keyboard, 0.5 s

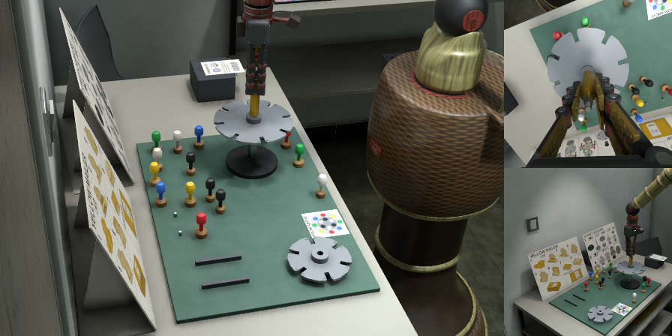R 47 902 1547, 1 100 0, -3 0 -100, 21. Base. Camera 1146, 3 60 80, 100 -4 0

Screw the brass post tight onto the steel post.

> i1 e60 x3
